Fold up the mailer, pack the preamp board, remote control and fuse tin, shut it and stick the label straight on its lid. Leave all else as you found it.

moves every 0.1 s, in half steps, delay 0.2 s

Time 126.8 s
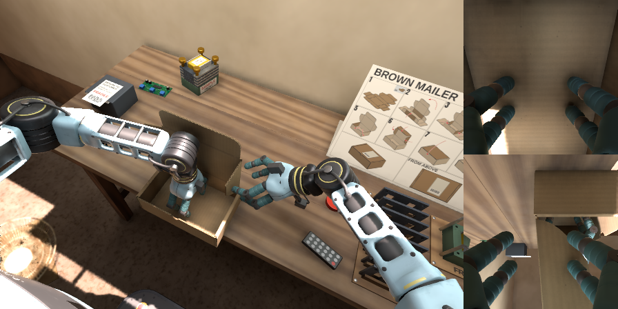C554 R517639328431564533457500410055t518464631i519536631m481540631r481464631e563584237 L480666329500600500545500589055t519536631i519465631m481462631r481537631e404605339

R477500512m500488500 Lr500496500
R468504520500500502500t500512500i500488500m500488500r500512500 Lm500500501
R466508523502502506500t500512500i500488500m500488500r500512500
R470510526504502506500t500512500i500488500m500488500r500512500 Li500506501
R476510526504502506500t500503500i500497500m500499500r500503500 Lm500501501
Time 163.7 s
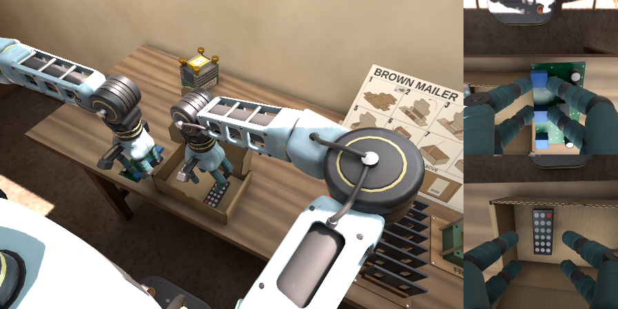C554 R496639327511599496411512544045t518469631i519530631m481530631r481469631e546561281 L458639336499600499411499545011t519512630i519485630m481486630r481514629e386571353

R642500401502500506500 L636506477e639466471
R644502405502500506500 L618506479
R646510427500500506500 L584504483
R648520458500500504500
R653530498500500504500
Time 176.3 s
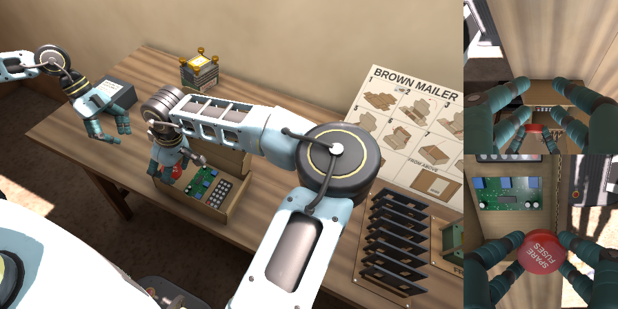C554 R470641337491599505453500412033t519476631i519526631m481527631r481474631e536568292 L430639362544586476547500588022t518519631i519481631m481481631r481519631e343585332

Ri501478493m501476492r501522493
Ri501478492m501476492r501522492 L502498496
Ri501478492m501476492r501522492
Ri502478492m502476492r502522492
Ri502478493m502476492r502522493
R507502513i502478493m502476492r502522493
R521508542i502478492m502476492r502522493
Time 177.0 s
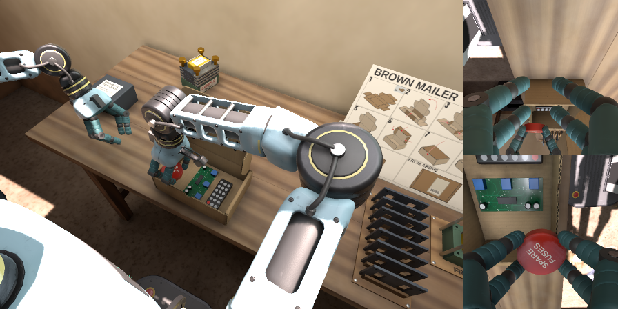C554 R470641337491599505453500412033t519476631i519525631m481527631r481474631e537568292 L430639362544586476547500588022t518519631i519481631m481481631r481519631e343585332

R531526563i502478492m502476492r502522493
R531554563500502500500t499514496i502478492m502476492r502522493
R520580548i502478493m502476492r502522493
R504598530i502478493m502476492r502522493
R493596517i502478493m502476492r502522493
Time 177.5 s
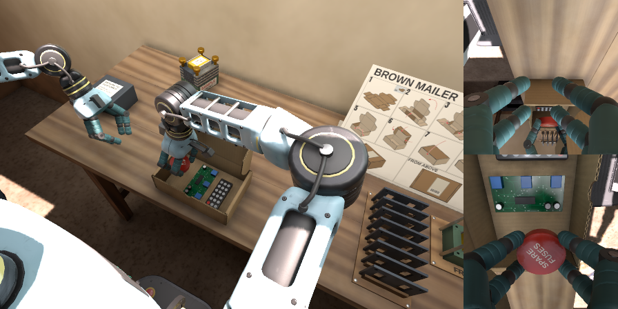C554 R475648347491600504452499412033t519476631i519525631m481527631r481474631e535574295 L431639362544587476547500588022t518519631i519481631m481481631r481519631e343585332

R487582509i502478493m502476492r502522493
R488560505i502478492m502476492r502522493
R492542503i502478492m502476492r502522493
R496528500i502478492m502476492r502522493
Ri502478493m502476492r502522493
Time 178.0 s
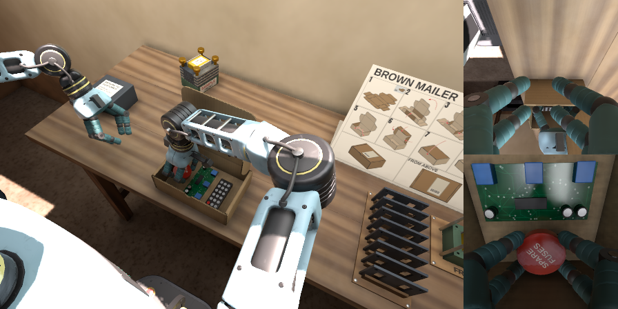C554 R473664350491600504452499412033t519476631i519525631m481527631r481474631e531583299 L430639362544586476547500588022t518519631i519481631m481481631r481519631e343585332

Ri502478493m502476492r502522493
Ri502478493m502476492r502522493
Ri502478493m502476492r502522493
Ri502478493m502476492r502522493
Rt499511497i502482494m502481494r502518494
Rt500504499i501493498m501492498r501507498
Rt500499500i500501500m500501500r500499500
Rt500497500i500503500m500503500r500497500
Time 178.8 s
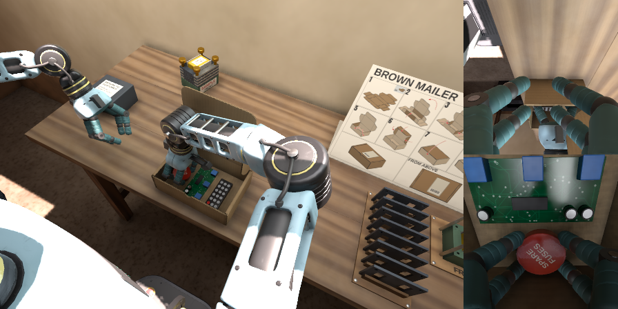C554 R472665350491600505452500412033t519476631i519526631m481527631r481474631e530583299 L430639362544586476547500588022t518519631i519481631m481481631r481519631e343585332

Rt500495500i500505500m500505500r500495500
Rt500492500i500507500m500506500r500494500
Rr500495500
Rt500496500i500503500m500501500r500498500
Rt500499500
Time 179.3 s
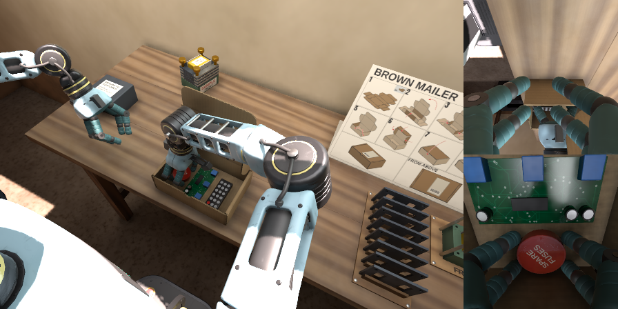C554 R472666350491599505452500412047t519469631i519532631m481533631r481468631e530584299 L431639362544586476547500588022t518519631i519481631m481481631r481519631e343585332

R502488496
R504474496
R511450491
R515428487
R512404479
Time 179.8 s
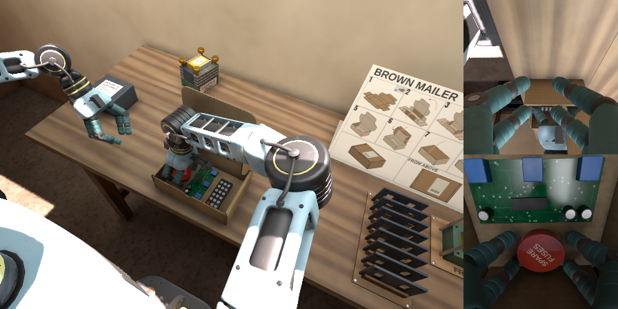C554 R473664350491599505452500412050t519467631i519533631m481534631r481467631e531582298 L430639362544586476547500588022t518519631i519481631m481481631r481519631e343585332

R504388470
R484394447
R466412425e508440477
R465444433
R477472456
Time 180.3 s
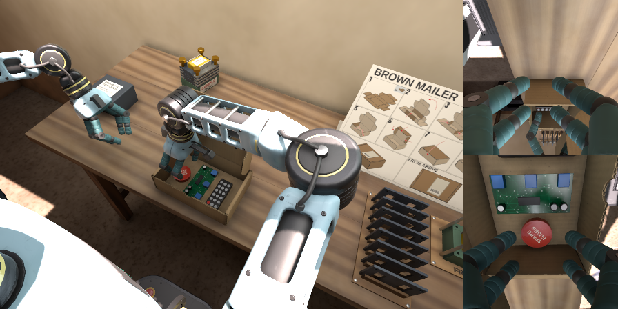C554 R473644344491599506452501412050t519467631i519533631m481533631r481467631e536571293 L431639362544586476547500588022t518519631i519481631m481481631r481519631e343585332

R491490481
hold
hold
hold
R516510525500498500500
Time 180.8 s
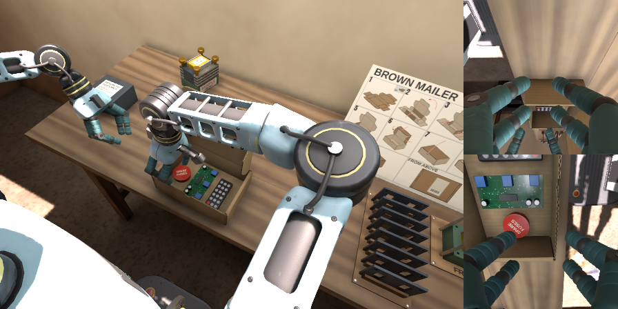C554 R470639338491599505452500412050t519467631i519533631m481533631r481467631e536567292 L431639362544586476547500588022t518519631i519481631m481481631r481519631e343585332

R530524555500496502500
R537550567502496502500
R529572559502496502500
R513592539
R498600524
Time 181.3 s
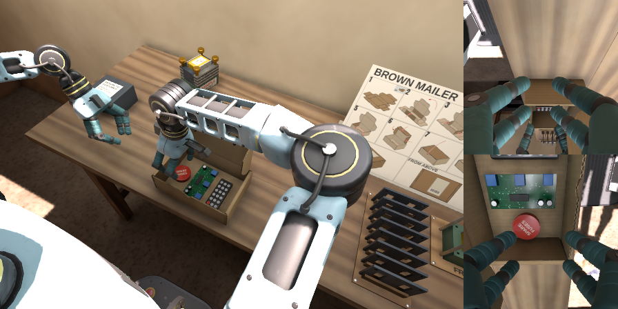C554 R473644346490599504453499411050t519467631i519533631m481533631r481467631e535573294 L430639362544586476547500588022t518519631i519481631m481481631r481519631e343585332

R491590511
R489574507
R492554503
R494538500
R498522498
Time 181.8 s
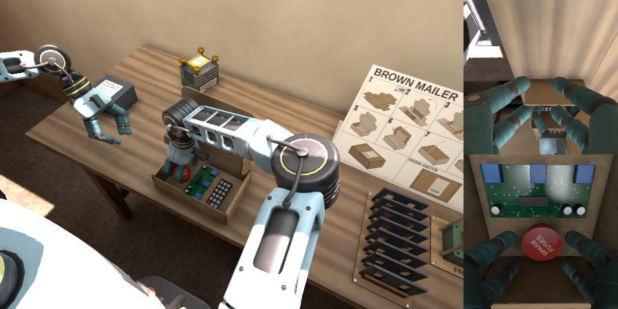C554 R473662350490599504454499411050t519467631i519533631m481533631r481467631e531583298 L430639362544586476547500588022t518519631i519481631m481481631r481519631e343585332

hold
hold
hold
Rt500506500i500494500m500494500r500506500
Rt500512500i500488500m500488500r500512500
Rm500488500
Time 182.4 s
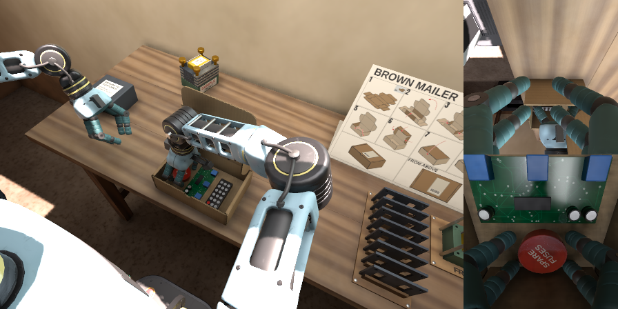C554 R472666351490599505454500411050t519467631i519533631m481533631r481467631e531584299 L430639362544586476547500588022t518519631i519481631m481481631r481519631e343585332

R500500498t500501500i500496499m500496499r500504499
Rt500504498i500490497m500488496r500510497
Rt499508497i500484495m500482494r500516495
Rt499510497r500517495
hold
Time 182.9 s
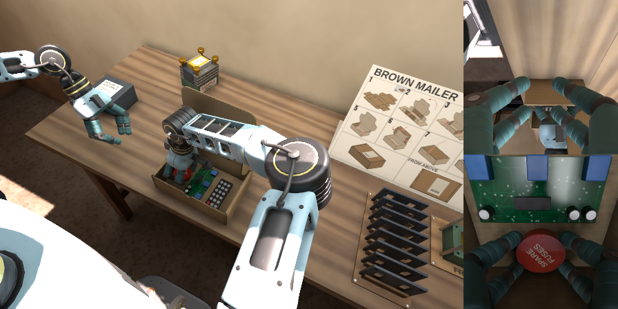C554 R472666351490599505454500411036t519474630i519526630m481526631r481474631e531584299 L430639362544586476547500588022t518519631i519481631m481481631r481519631e343585332

R502498496t500509498
R506498494
R511498493
R513500491
R513500491
R513500491
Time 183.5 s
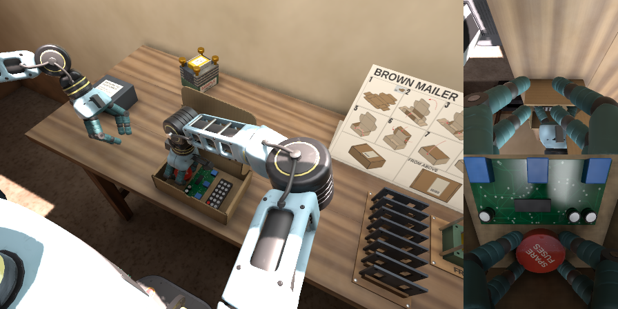C554 R473666350490599505454500411036t519474630i519526630m481526631r481474631e532584298 L430639362544586476547500588022t518519631i519481631m481481631r481519631e343585332

hold
R506498494
hold
hold
hold
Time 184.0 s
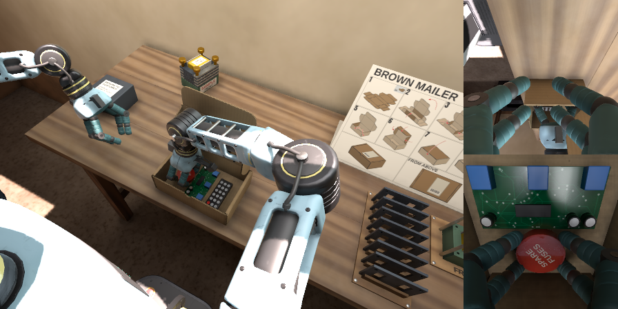C554 R475666349490599505454500411036t519474630i519526630m481526631r481474631e533583297 L430639362544586476547500588022t518519631i519481631m481481631r481519631e343585332

Rt500506499i500489498m500488497r500513497
Rt500502499i500496499m500496499r500504499
Rt500499500i500501500m500501500r500499500
Rt500497500i500503500m500503500r500497500
Rt500496500i500505500m500504500r500496500
Rr500496500
Ri500502500m500503500
Rt500498500i500502500r500497500
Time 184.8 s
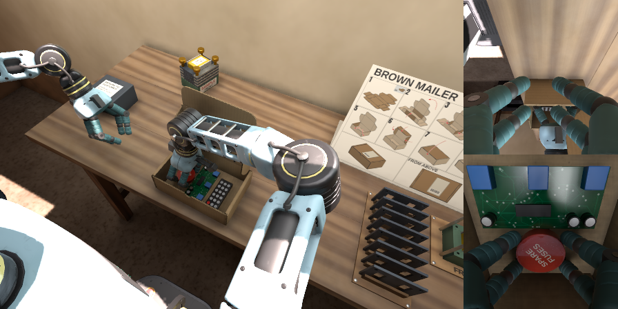C554 R475666349490599505454500411043t519470630i519530630m481530631r481470631e533583297 L430639362544586476547500588022t518519631i519481631m481481631r481519631e343585332

Rt499498500m500502500
R500488498t499498501i500502501
R500474496
R502446496
R502422494
R499398486
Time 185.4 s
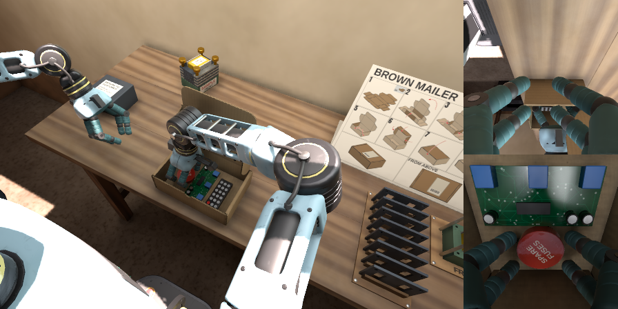C554 R475662349490599505454500411050t518467631i519533631m481532631r481467631e534582297 L430639362544586476547500588022t518519631i519481631m481481631r481519631e343585332

R492386471
R477396442498500498500
R466418419e506440476
R469450429
R481474456
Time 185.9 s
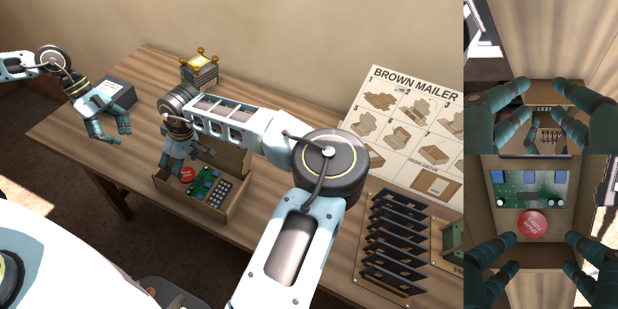C554 R473642342490599506454501411050t518467631i519533631m481532631r481467631e537570293 L431639362544586476547500588022t518519631i519481631m481481631r481519631e343585332

R493492481
hold
hold
hold
R516450501500500498500t500505500i500495500m500495500r500505500 L550504474t500512499i500488500m500488500r500512500
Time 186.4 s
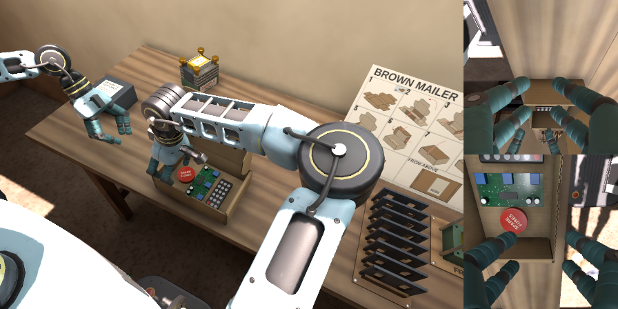C554 R470639337491599505454500411050t518467631i519533631m481532631r481467631e537567291 L431639362544586476547500588022t518519631i519481631m481481631r481519631e343585332

R531400509500500496500 L598510452t500514499i500486500m500486500r500514500e554468550
R545360514502500494500t500505500i500495500r500505500 L640516435t500511500e588456573
R551348514500500494500t500505500i500494500m500495500r500505500 L646522431
R551346514500500494500t500505500i500494500r500505500 L608536448
R551346514500500494500t500505500i500494500m500496500r500505500 L559548469
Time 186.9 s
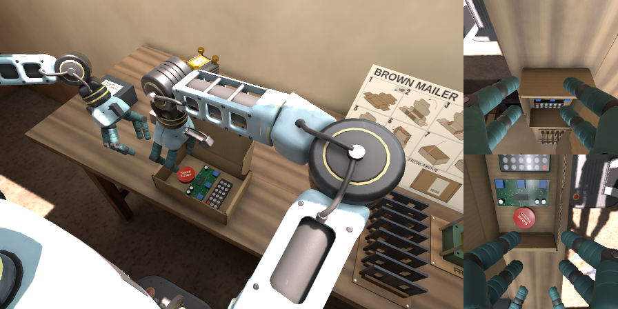C554 R476621339493600506454502411039t518473631i519528631m481528631r481472631e539561287 L449641354543587476548501588048t518533631i519468631m481468631r481532631e354579342

R559352519503500492500t500505500i500494500m500496500r500505500 L519552485
R571362522503502490500t500505500i500494500m500496500r500505500 L502550494
R598392532503502486500t500505500i500494500m500496500r500504500 L500540498
R615428541503502484500t500505500i500494500m500496500r500504500 L502532498
R582474559t500505500i500494500m500496500r500504500 L500522498
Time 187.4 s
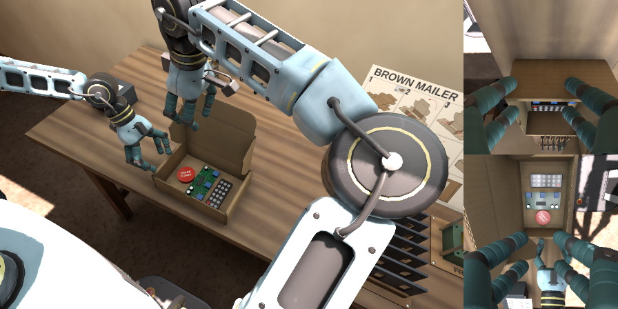C554 R489592344498600507454505412022t518481631i519519631m481522631r481479631e538552282 L456651351544586476548500588050t518533631i519467631m481467631r481533631e361581347

R532508575t500505500i500494500m500496500r500504500 Lm500500501
R492526576t500505500i500494500m500496500r500504500 Lr500500501
R479526565t500505500i500494499m500496500r500504500 Lm500500502
R485518539t500505500i500494499m500496500r500504500 L500520498502498504500
Rt500505500i500495500m500502500r500504500 Lr500501502
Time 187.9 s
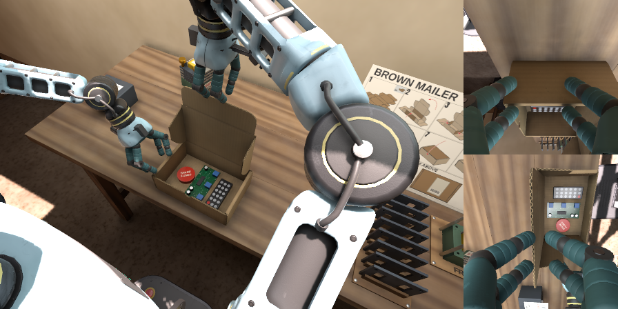C554 R497591357503600507454508412006t518489631i519511631m481516631r481485631e531554288 L456651351546585476547500588050t518533631i519467631m481466630r481532630e360581346

Rt500505500i500495500r500504500 Lm500501502
Rt500504500r500504500
Rr500504501 Lm500501503r500502502
Rt500504498i500495498m500496499r500503499
Rt500505498i500493497m500493499r500504498
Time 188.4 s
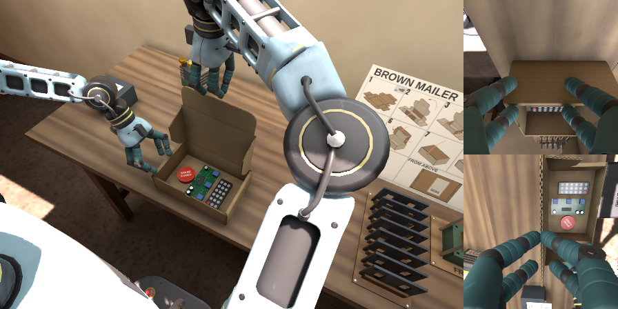C554 R496592359504600508454509412000t518493632i519507632m481518631r481490631e529555289 L456651351546585476547499588050t518533631i519467631m481467631r481532631e360581346

R502500502
R502500504i500493497
hold
Rr500501500
Lm500500501r500502500
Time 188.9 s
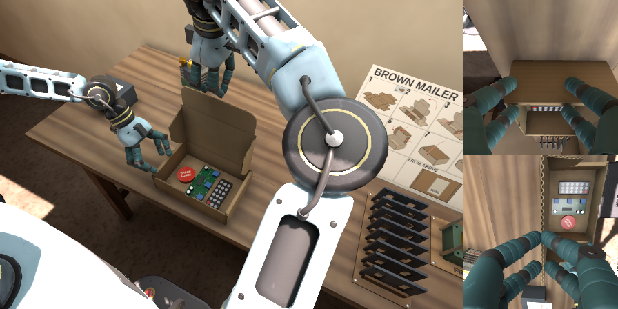C554 R496592359504600508454509412000t518494631i519506632m481511630r481494629e529555289 L456651351546585476547500588050t518533631i519467631m481467632r481532632e360581346

Rt500504498
Lr500503500
Ri500494497
R502504500t500503498
R502510500
R502518500
R500524500
R502526500i500495498
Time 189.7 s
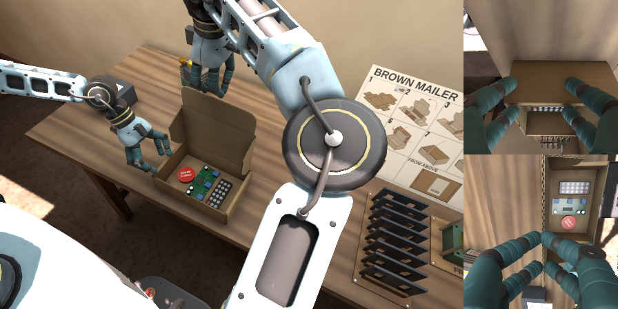C554 R496594359504600508454509412000t518494631i519506631m481511630r481495629e529555289 L456651351546585475547500588050t518533631i519467631m481467631r481533631e360581347

R502522500t500503499
R498516494500500498500
R489512481502500498500 Lr500503501
R483512467504500496500i500496498
R479516458506500496500t500504498i500494497m500496499r500504499
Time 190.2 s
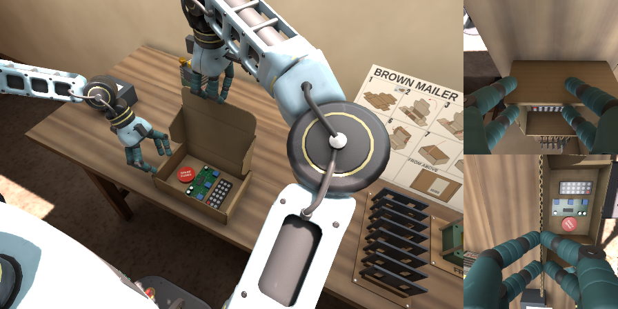C554 R496598359505600508454510412000t518494631i519504630m481511630r481495629e531556289 L456651351546585475547500588050t518533631i519467631m481467631r481533631e360581347

R478526454508500497500t500505498i500494497r500504498 Lm500499501
R476540452510500495500i500493497
R477556456510500495500m500498499r500502499e526494476
R481572462508500495500
R488584475t500505499 Lm500497502r500501501
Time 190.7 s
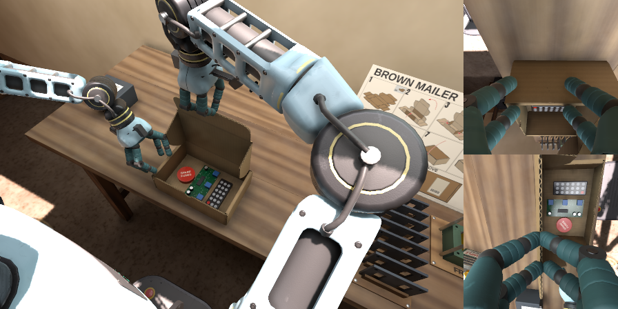C554 R490600349509598516454518413000t518495630i519505630m481509629r481496628e536554284 L456651350546586476547500588050t518533631i519467631m481469631r481535631e360581347

R495580486502500500500i500492497 Lm500496502r500500501
R497572492502500500500
R498560494t500505498i500490496m500497499r500503499 Lm500497502
R500544496502500500500t500506497i500488495m500496498r500504498
R502530500502500500500t500507497i500487494m500495498r500505498
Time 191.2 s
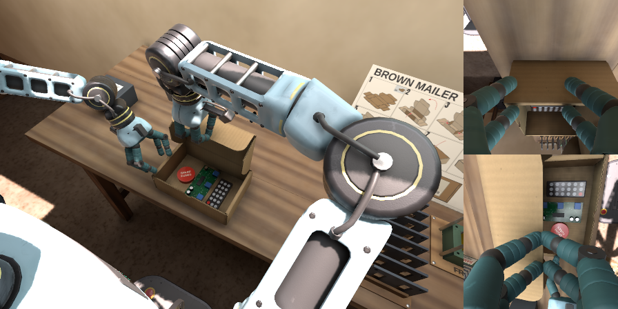C554 R488615345511598519454522414000t518496631i519506631m481509629r481496629e539556283 L456651351546585476547500588050t518533631i519467631m481467631r481533631e360581346

R502504502498498502500t500508496i500485493m500493497r500506497
R502472502492500505500t500509496i500483492m500492497r500508497
R505444508483500511500t500510495i500482491m500491496r500508496
R511426519477500512500t500511495i500481490m500490495r500510495
R518426529475500514500t500508496i500484493m500493497r500506497
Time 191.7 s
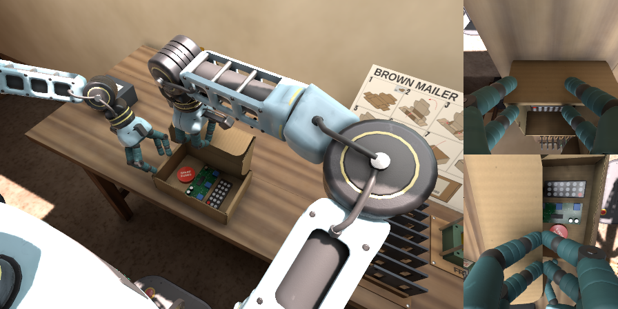C554 R488614345509598516454518413000t518496631i519506632m481509629r481497629e539557284 L456651351546585476547500588050t518533631i519467631m481467631r481533631e360581346

R521432538475500514500t501510495i500482491m500492496r500508496
R519450534481500511500t501513493i500477487m500487493r500513492
Rt500514493i500476487m500486493r500514492 Lr500503501
Rt500515492i500475486m500485492r500515491 Lr500503500
Rt500516492i500474485m500484492r500516491 Lr500504500
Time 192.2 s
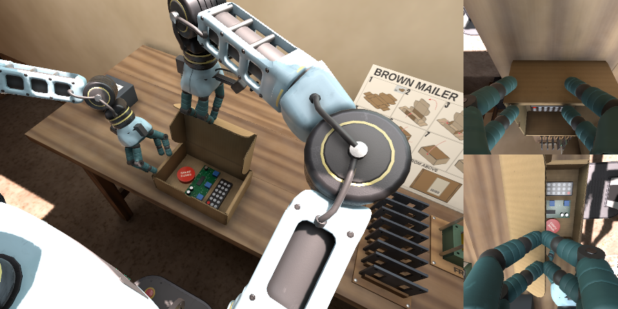C554 R491602351501600500453501412000t519496631i519506632m481508629r481497628e534557288 L456651351546585476547500588050t518533631i519467631m481467631r481532631e360581346

Rt500517491i500473484m500482491r500517490
Rt500514492i500477486m500486492r500514492
R505500508498500502500t500510494i500482490m500491495r500508495
R521502540487500507500t500500497i500493494m500499498r500499498 Lr500504501
R540504573477500512500t500483500i500513499m500514501r500482502
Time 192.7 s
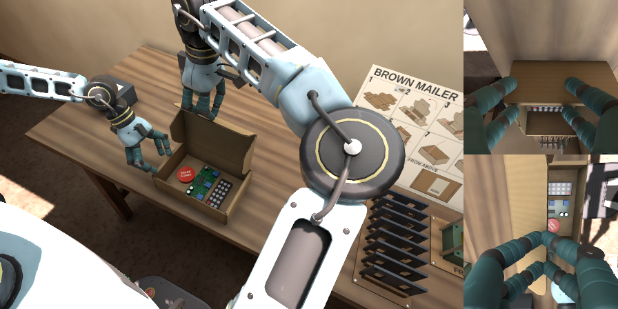C554 R492602351500600500453500412000t518496631i519506632m481508629r481497628e533557288 L456651351546585475547500588050t518533631i519467631m481467631r481533631e360581347

R537514565479500512500t500474501i500527500m500524503r500471503
R520526532t500475501i500528501r500473503 Lm500497502
R497532490500500502500i500519500
R483532465506500496500t500495500i500508500r500493500
R478536454508500495500i500502500m500502500
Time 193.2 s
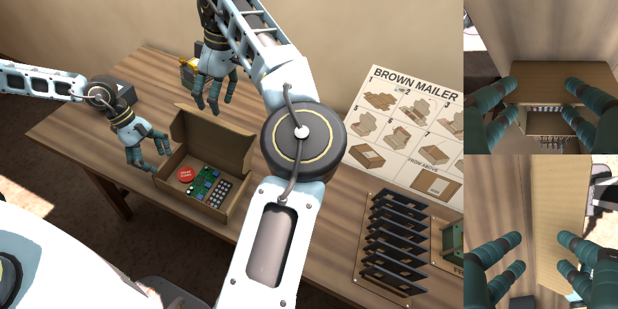C554 R496605359494599489453488412046t518468631i519531631m481530631r481470631e526563295 L456651351546585475547500588050t518533631i519467631m481467631r481532631e360581347

R476540454508500495500
R479546460508500497500
R485548467506500496500t500501500i500499500 Lr500504501
R488552473502500500500m500499500r500501500
R492552479498500502500
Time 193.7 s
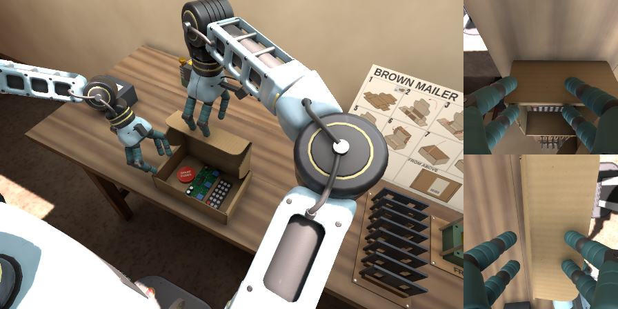C554 R491613351498600496453495412049t518467631i519533631m481532631r481468631e535563290 L456651351546585475547500588050t518533631i519467631m481467631r481533631e360581347

R493552483494500504500i500499500
R493548485492500503500
R490544477502500498500e510502495 Lm500496502
R483544465517500491500i500499500
R479544458529500484500 Lm500496501
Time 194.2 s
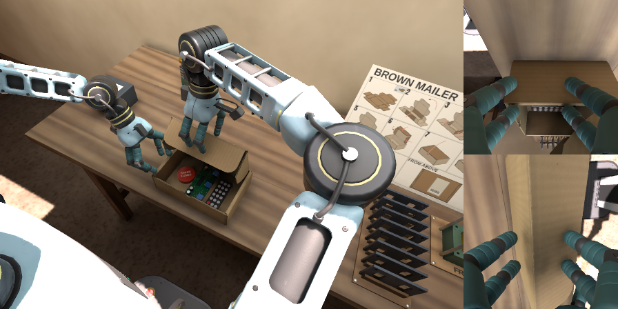C554 R489622347497600493453492412048t518468631i519532631m481532631r481468631e538566290 L456651351546585475547500588050t518533631i519467631m481467631r481533631e360581347

R477546456536498481500
R479546460538498479500
R481548462538498479500
R485550467536500481500t500501500
R486550473533500483500 Lm500496502
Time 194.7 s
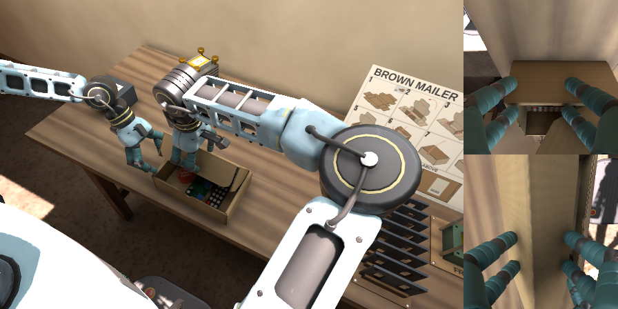C554 R485631339509598517454519413048t518468631i519532631m481532631r481468631e540561286 L456651351546585476547500588050t518533631i519467631m481467631r481533631e360581347

R490548477533500483500 Lr500505502
R491544481531500482500i500498500
R491540483531500482500m500498500r500501501
R493534483529500484500e454488518 Lr500505501
R495526488523500488500i500497500m500497500
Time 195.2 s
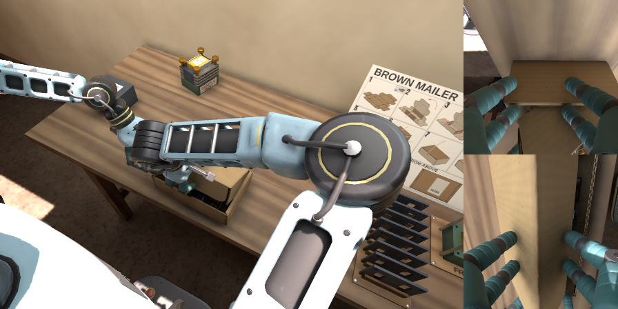C554 R483640334521589540458545421048t518468631i519533631m481533631r481468631e535557287 L456651351546585476547500588050t518533631i519467631m481467631r481533632e360581346

hold
Rt501502500
Ri500497500r500503499
Rm500497500
Rt500503499i500497500r500504499
